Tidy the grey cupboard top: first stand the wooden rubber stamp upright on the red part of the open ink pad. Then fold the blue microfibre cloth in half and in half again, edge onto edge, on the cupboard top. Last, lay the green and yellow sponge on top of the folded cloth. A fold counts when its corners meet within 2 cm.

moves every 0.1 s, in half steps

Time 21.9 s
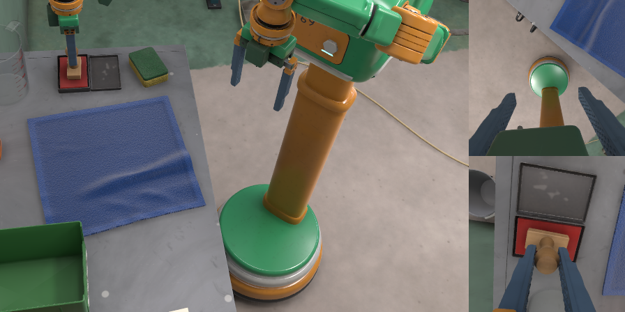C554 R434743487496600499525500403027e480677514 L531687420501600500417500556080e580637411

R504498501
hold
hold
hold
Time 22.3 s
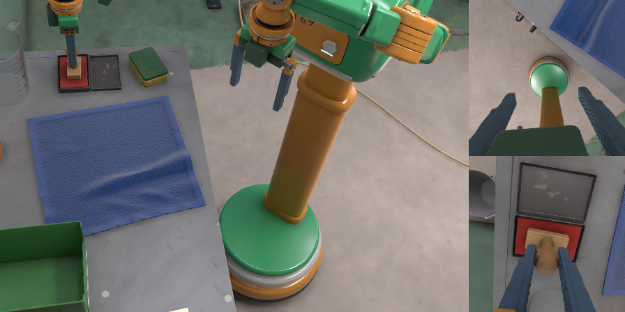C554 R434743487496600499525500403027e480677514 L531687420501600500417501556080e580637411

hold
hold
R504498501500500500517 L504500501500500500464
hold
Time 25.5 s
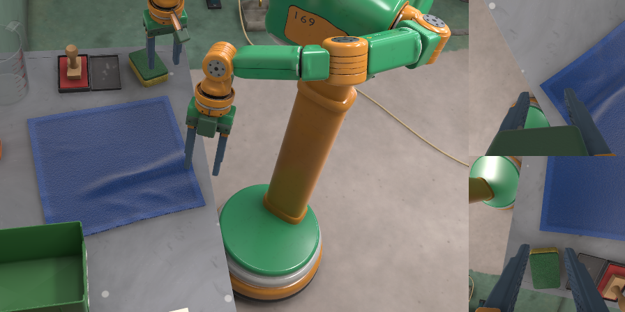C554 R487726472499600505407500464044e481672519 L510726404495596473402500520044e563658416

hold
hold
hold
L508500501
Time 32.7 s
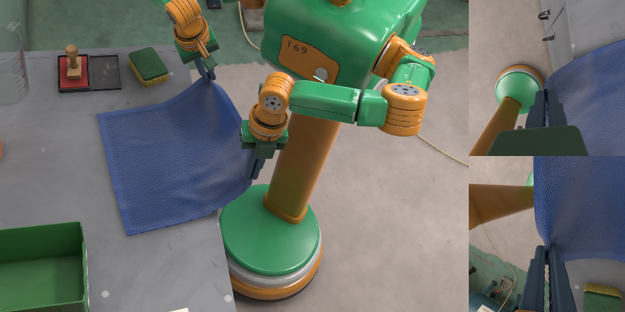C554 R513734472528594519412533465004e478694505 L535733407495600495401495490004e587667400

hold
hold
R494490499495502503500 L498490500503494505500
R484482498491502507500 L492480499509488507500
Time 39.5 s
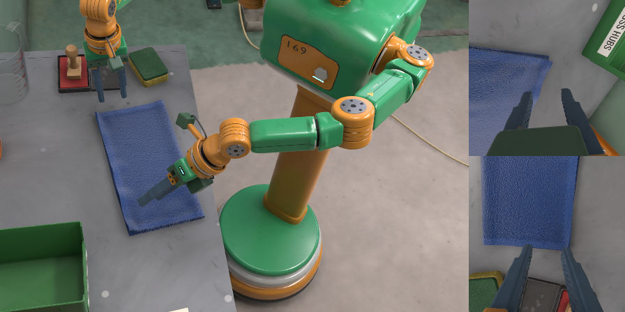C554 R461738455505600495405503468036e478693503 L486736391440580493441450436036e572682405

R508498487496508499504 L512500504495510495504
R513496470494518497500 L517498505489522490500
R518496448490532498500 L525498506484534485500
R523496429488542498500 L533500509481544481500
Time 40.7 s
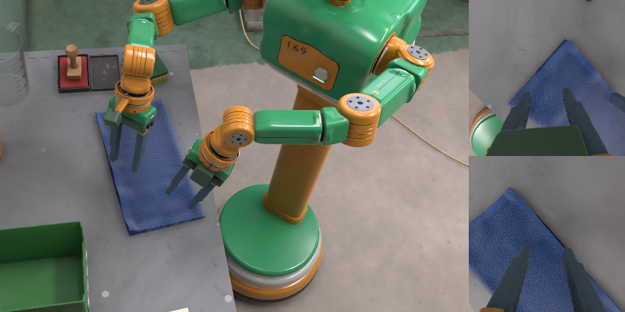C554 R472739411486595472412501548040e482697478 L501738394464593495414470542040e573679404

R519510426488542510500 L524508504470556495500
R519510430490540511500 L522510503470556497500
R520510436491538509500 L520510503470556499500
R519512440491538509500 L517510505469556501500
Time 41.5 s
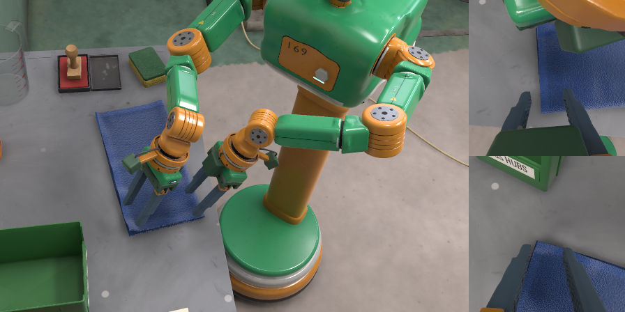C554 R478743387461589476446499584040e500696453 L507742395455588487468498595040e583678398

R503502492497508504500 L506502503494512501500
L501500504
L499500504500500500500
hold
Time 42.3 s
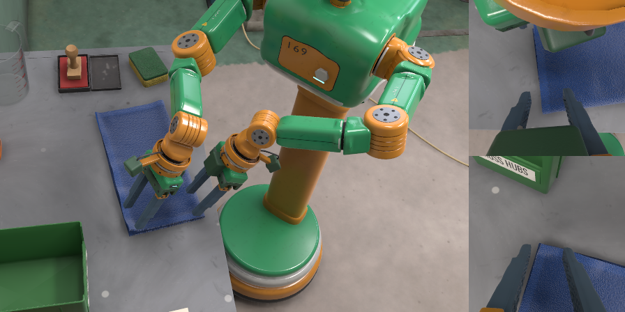C554 R478743386460588476448500585040e503696452 L507742395455588487471500596040e584678398

R501498508
hold
R501500504
hold
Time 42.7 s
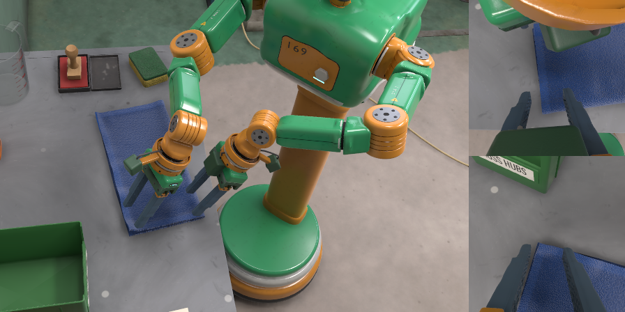C554 R478743386460588476448500585040e502696452 L507742395455588487471500596040e584678398

hold
R504518503 L500518502
R506538503 L498538502
R506546503 L498546502
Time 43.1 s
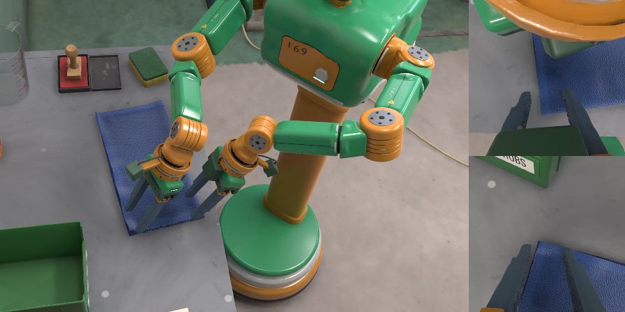C554 R479749386460588476448500585040e503698452 L506747395455588487471499596040e583680398

R506540503 L500540502
R504534503 L501534504
R503526505 L502526502
R503514505 L504514503
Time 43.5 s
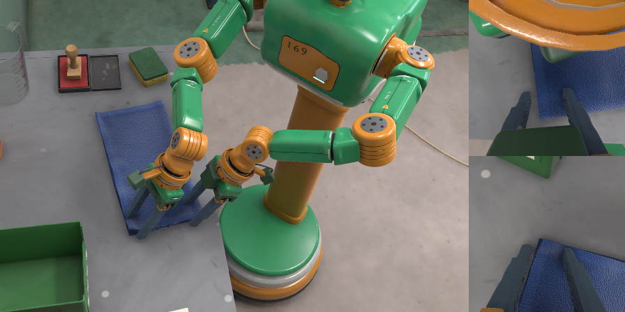C554 R479754386459588475448500585040e504701452 L506754395455588487471500596040e581684398

hold
L500502500
hold
hold
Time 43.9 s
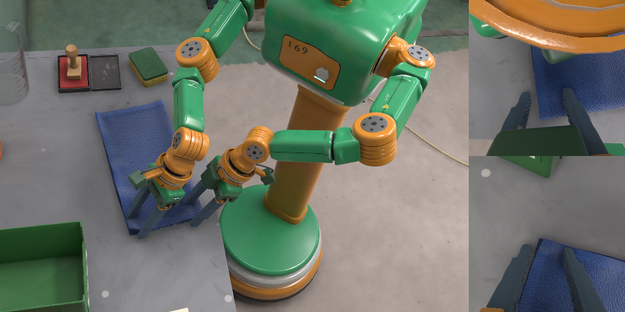C554 R479754386459588475447499585040e504701452 L506754395454588487471500596040e581685398

R500506502 L500502500
L500504500
hold
R502504502 L500504500
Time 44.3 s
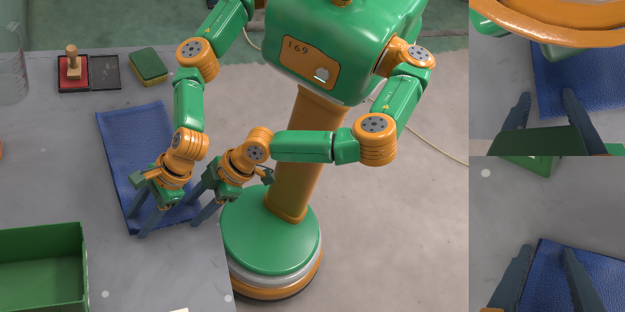C554 R479754386459588476447499585040e504701452 L506754395454588487471499596040e581685398

hold
L500504500
hold
hold
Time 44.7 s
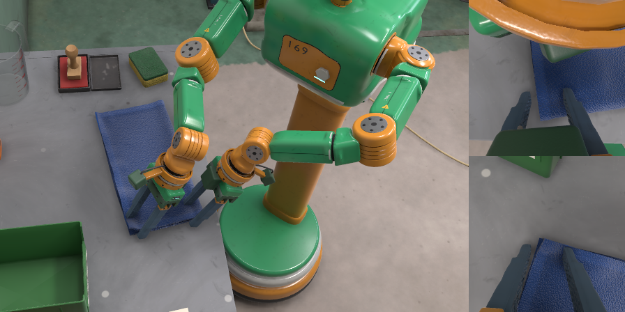C554 R479754386459588475447499585040e504701452 L506754395454588487471499596040e581685398

hold
hold
R500504502500500498490 L500504500498500500460
R500504502500500498490
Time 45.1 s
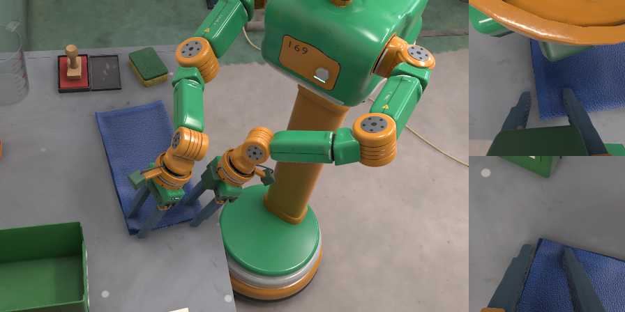C554 R479754386459588476447499585031e504701452 L506754395454588487471500596040e581685398

R500504502498502500490
R502504500498502500490
R502504500500500498490
R500504500500500498490
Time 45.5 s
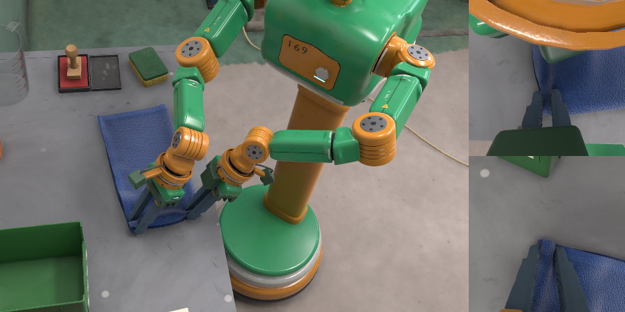C554 R479754387459588476448499585012e504701452 L506754395454588486471500596007e581685398

R500504500500500498490
R502506500500500500494
R502504500500500500494
L502506500
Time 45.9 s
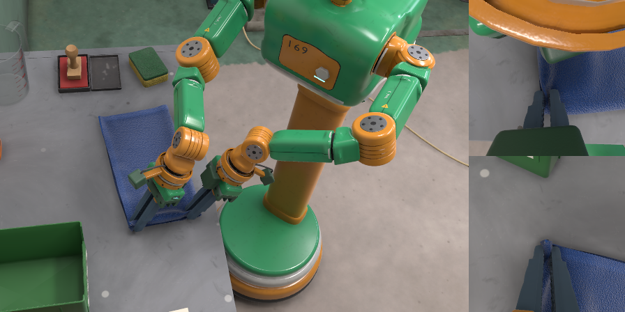C554 R479754387459588476448499585007e505701452 L506754395454588486471500596007e581685398

hold
hold
R502490500498500498500 L502490498500500498500
R504472499497502495500 L503470496503500496500
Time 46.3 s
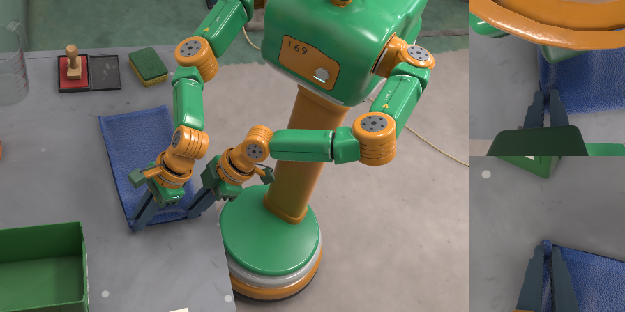C554 R479753386460588476448500585007e504700452 L506753395455588486471500596007e581685398

R504452499495504493500 L501448496503500496500
R508438499493508493500 L503434496503500496500
R510436500491510491500 L505432495503498494500
R510442498490512488500 L505440493505498493500
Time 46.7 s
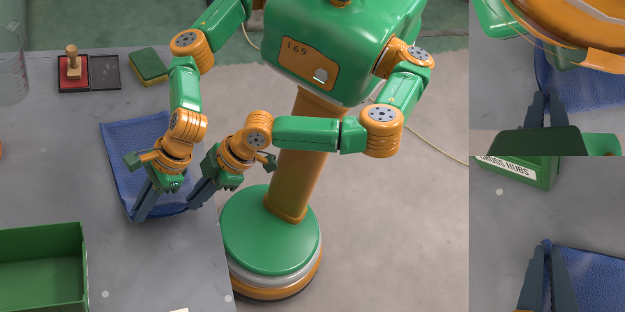C554 R480741385464589473454508588007e502695452 L506739393458590489471498596007e582679399

R507460495490512488500 L503458492
R503478496493508493500 L501478494503500496500
R502490500497504495500 L503490496
hold
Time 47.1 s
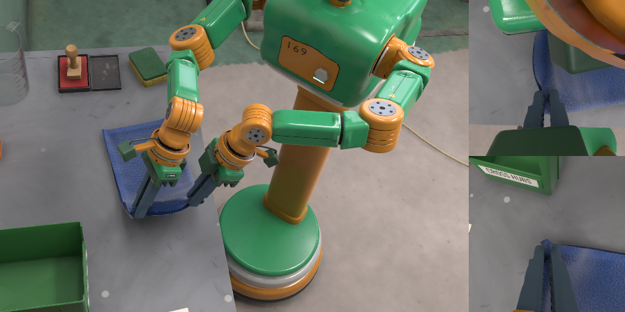C554 R481736384467590471459514590007e502692452 L506735392461592491471497596007e581676400

hold
hold
R504500503
R501492508500502500500 L500492510
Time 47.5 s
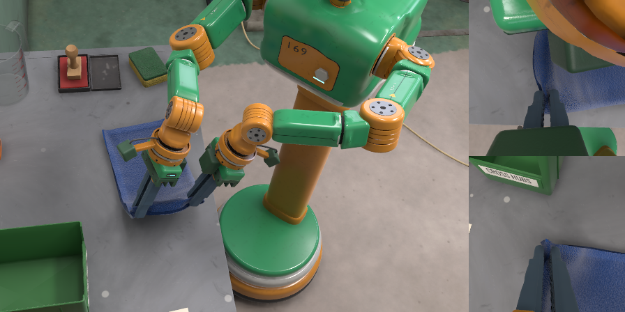C554 R481736384467590471459514590007e502692452 L506735392461591490470497595007e581676400

R493474519503502496500 L496476524500498498500
R484458538505504493500 L491460543
R479448556505506491500 L484448562
R473454573507508491500 L480454580502500502500
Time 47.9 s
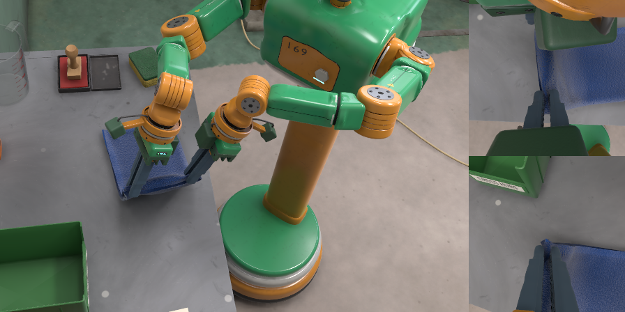C554 R477727392471592475463513592007e497689455 L504726402462592490469498595006e578671403

R469474586509506491500 L476474591503502507500
R466494592509506493500 L473496595504504511500
R466514592509506497500e447508567 L473516595506506515500
R470534589510504500500e455512572 L476534589508506515500
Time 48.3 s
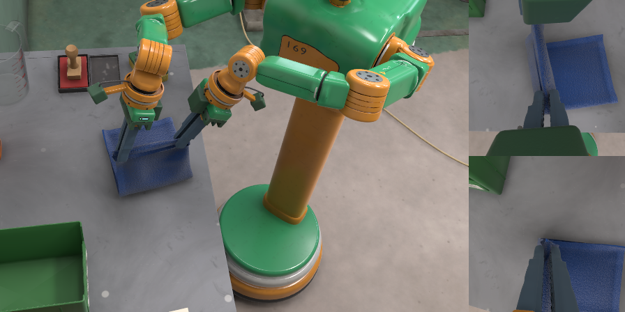C554 R470728411474595482466509594007e486690467 L497726421453588492472494596006e573668408

R473546585510504498500e465522570 L481546586508504513500
R477548571509504497500e475522555 L487546575507504509500
R482538552e485520544 L492538555505504507500
R489526531504502501500e493512521 L499526534
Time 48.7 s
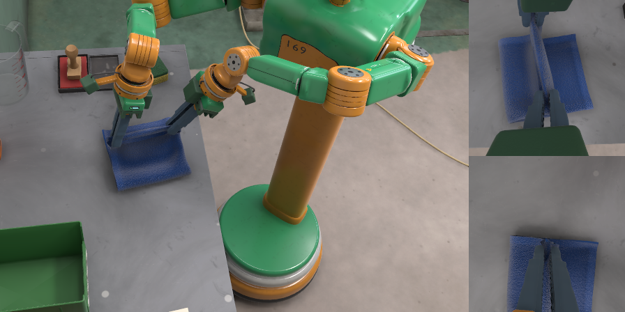C554 R465736425476596486468505595007e480694480 L492734434447585495474490596006e568671412

R496512514e497502508 L504512515504502501500
Re500502498 L507504505e500500502
hold
hold
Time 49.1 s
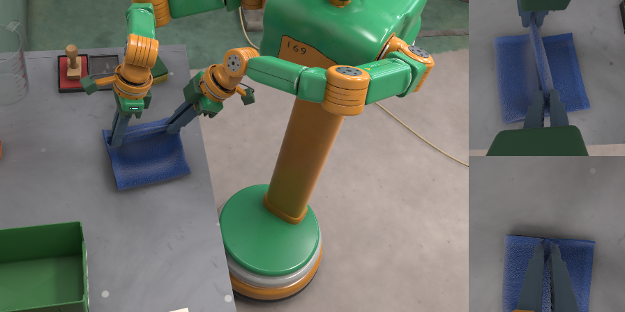C554 R465737426476596488468504595007e480695482 L492735435447585496475489596006e567671413

hold
hold
hold
hold
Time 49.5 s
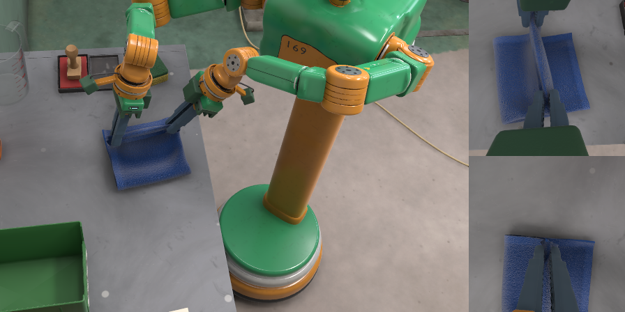C554 R465737426476596488468504595007e480695482 L492735435447585496475489596006e567671413

hold
hold
hold
hold
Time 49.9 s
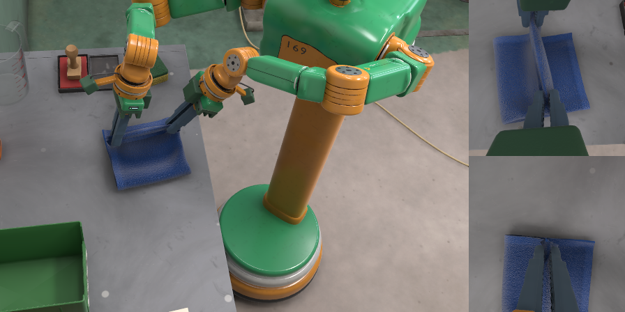C554 R465737426476596488468504595007e480695482 L492735435447585496475489596006e567671413

hold
hold
hold
hold
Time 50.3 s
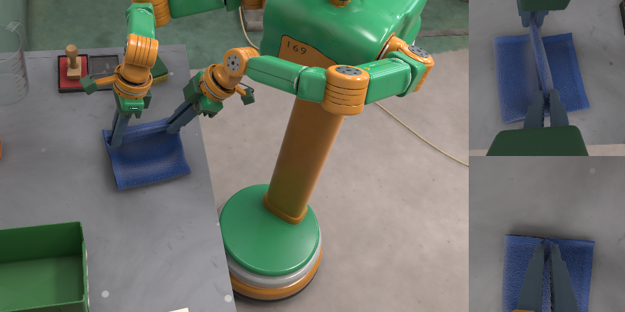C554 R465737426476596488468504595007e480695482 L492735435447585496475489596006e567671413

hold
hold
hold
R498502502 L506502503
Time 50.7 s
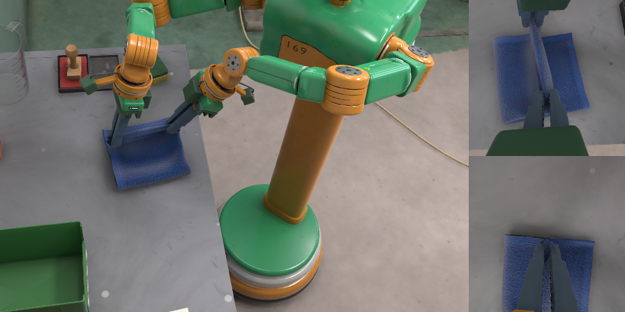C554 R465737426476596488468504595007e480695482 L492735435447585496475489596006e567671413

R496512514 L500514512502500502500
R492526529502502500500 L496528526501502504500
R488536539 L493536533503502505500
R488540541504502501500 L491538535503502505500
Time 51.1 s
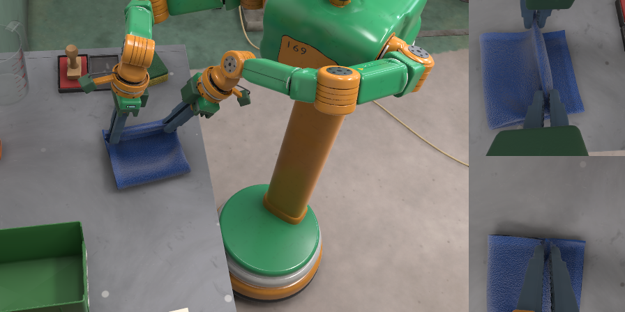C554 R463743432476597489469503595007e479697487 L490741440445583497475487596006e564674415

R491536533 L494536529
R494530523 L496530524502502502500
R498516514 L502518512
hold
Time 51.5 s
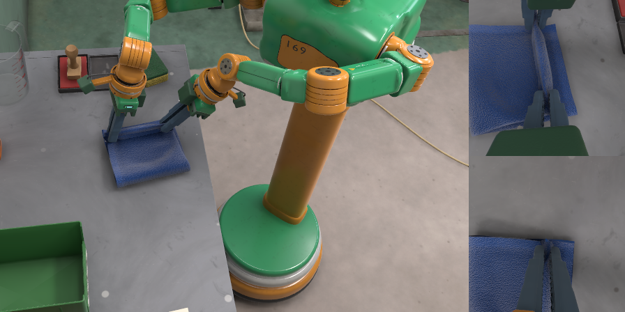C554 R462748436476597490469502595007e478699492 L488746444443582498476487596006e561678418

R502500500
L504500501
hold
hold
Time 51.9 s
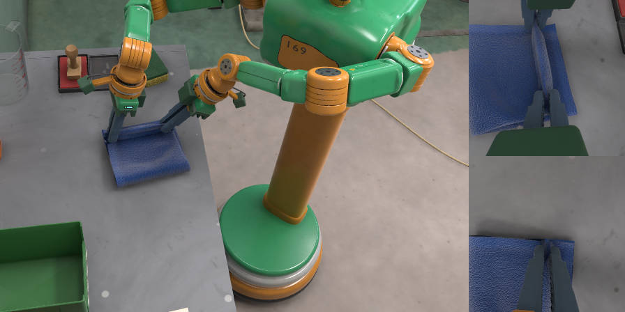C554 R462748436477597490469502595007e478699492 L488746444443582498476487596006e561678418

hold
R502500500500500500529 L506500501502500500530
hold
L504500501500500500500
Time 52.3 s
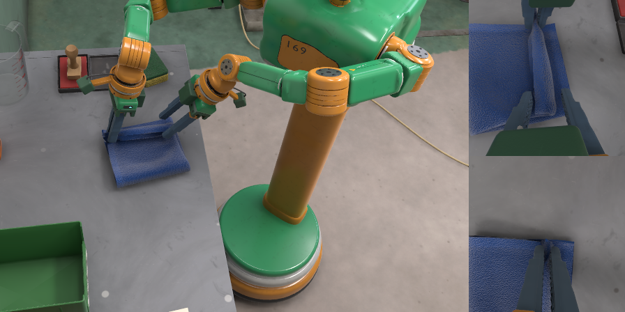C554 R462749436477597490469502595007e478699492 L489746444443582498476486596036e561678418

hold
hold
hold
R504498501
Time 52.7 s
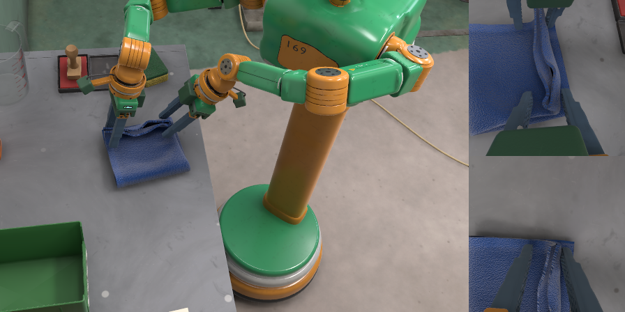C554 R462749436477597490469502595036e478699492 L489746444443582498476486596036e561678418

hold
hold
hold
R502496500 L504498501
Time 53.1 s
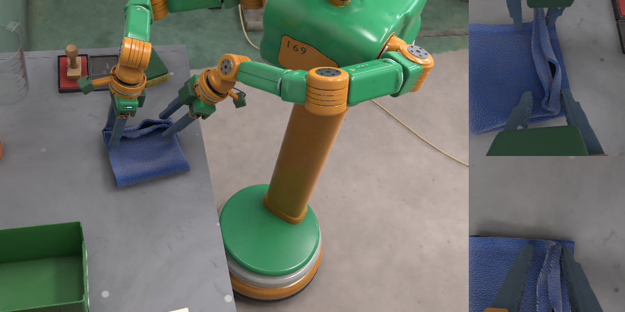C554 R462748436477597490469502595036e478699492 L489746444444582498476486596036e561678418

R502484500 L504484501
R504468501 L504468501
R506452501 L502454500
R506444501 L502446498
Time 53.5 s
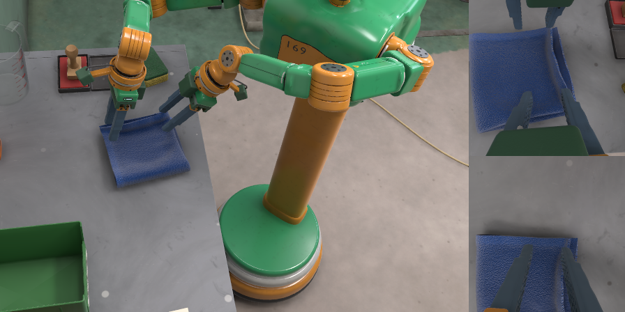C554 R462741436476597490469502595036e478696491 L489739444444583498476486596036e562675418

R504452501 L502452498
R502466500 L502466500
R502482502 L502480500
hold
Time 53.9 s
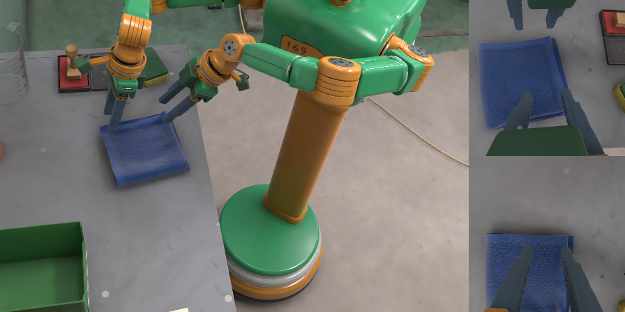C554 R462735436476597490469502595036e478693490 L489733444444583498476486596036e564671418

hold
hold
hold
hold
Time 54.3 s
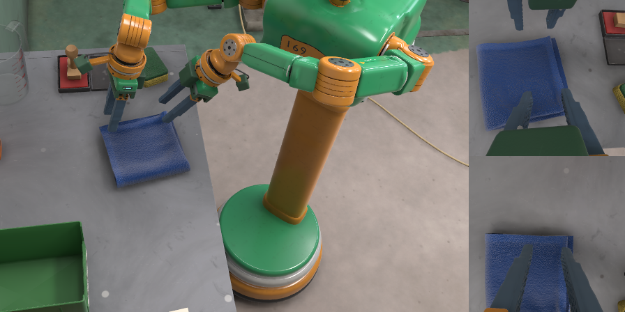C554 R462735436476597490469502595036e478694490 L489733444444583498476486596036e564671418

R504498499 L504500499
hold
R504500499
L502500500
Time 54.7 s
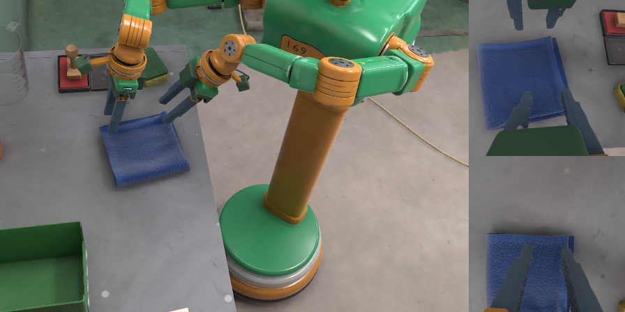C554 R462735436476597490469502595036e478693490 L489733444444583498476486596036e564671417

hold
R503498505500502500540 L504500501
R505496519501512496540 L510494498
R509494536501524492540e496486526 L519488495
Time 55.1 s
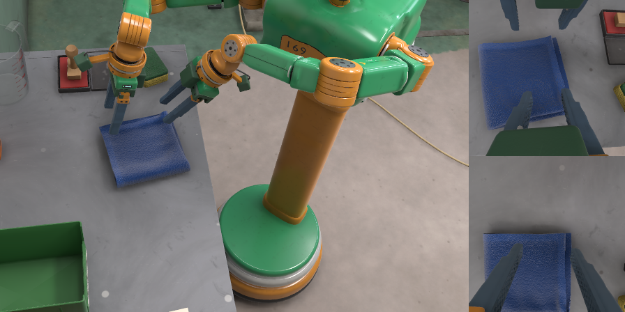C554 R462734438478597492475502597072e478693490 L489732443443582498476486596036e564671417

R515494563502538486519e495478548 L531480493
R521494588501552480500e497482562 L542476490
R525496603499560478500e504490581 L548474487
R524498611497562477500 L551474485
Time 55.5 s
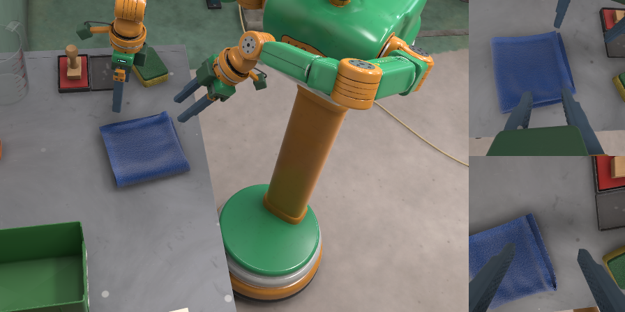C554 R466734457489599497513504599080e478690504 L498727441443582498477486596036e570667412

R525500615497564477500 L551478485
R525504615495564477500 L553482484
R524508611493564479500 L553488484
R522512609493564479500 L551492485
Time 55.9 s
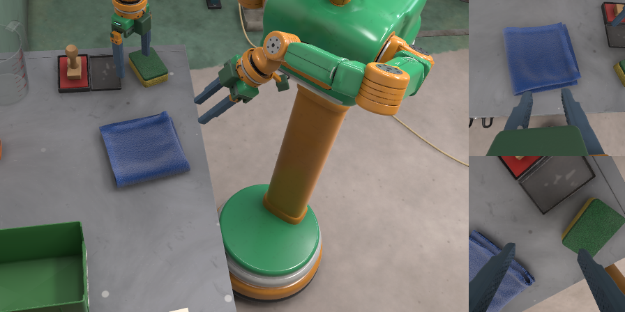C554 R471735481504600493557504582080e486686528 L508723437443582498477486596036e579663407

R519514600493562481500 L547500487
R517516588492556485500 L540504488
R512514565494544489500 L530508490
R508510542495530493500 L521508493
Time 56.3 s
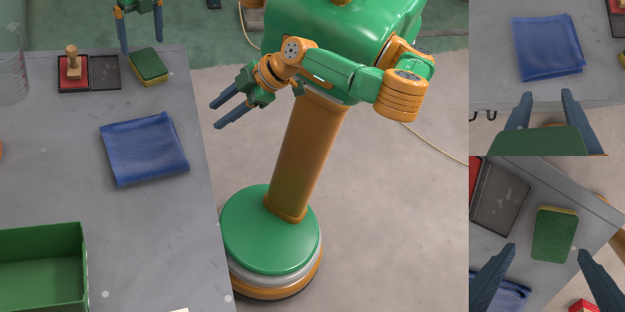C554 R474739497510598483583501556080e502680543 L515724435443582498477486596036e586662403

R505506521498516498500
hold
hold
hold
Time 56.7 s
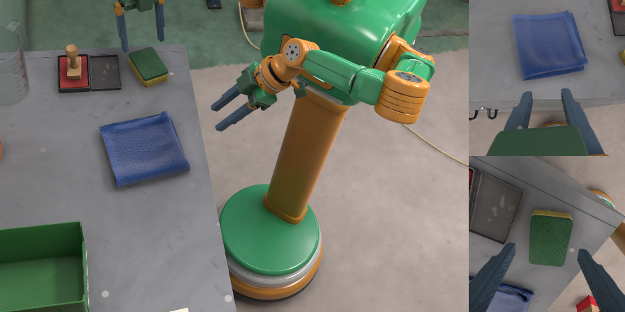C554 R474739498510598483586500552080e504680544 L516725435443582498476486596036e586662403

R506520499e498508500
R511542496500502500500e500512502
R511554494500504500500
R509554491
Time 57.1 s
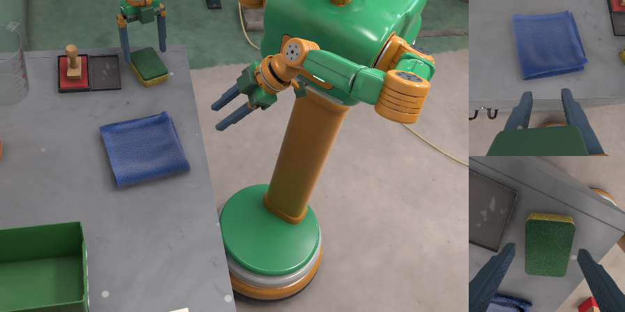C554 R476748497510598482586500551080e504681544 L516725435443582498476486596036e586662403

R509548493
R507540493
R505522497
hold
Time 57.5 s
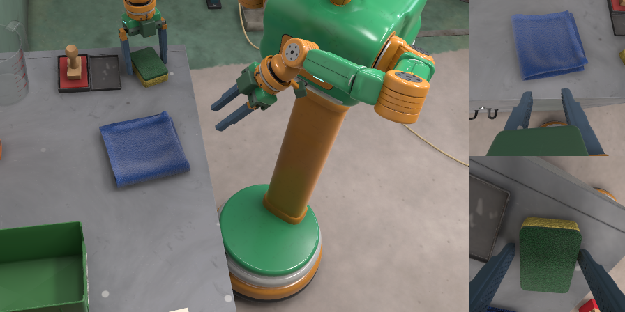C554 R477755496511598482586500551080e502682543 L516725435443582498476486596036e586662403

hold
hold
R502500500
R502500500502500500474
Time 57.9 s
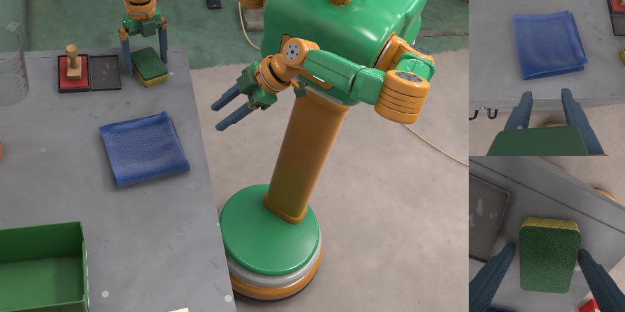C554 R477755496510598482586500551080e502682543 L516725435443582498476486596036e586662403

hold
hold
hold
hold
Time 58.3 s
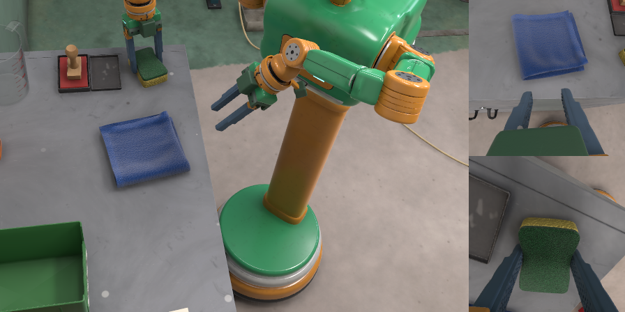C554 R477755496510598483586500551055e502682543 L516725435443582498476486596036e586662403

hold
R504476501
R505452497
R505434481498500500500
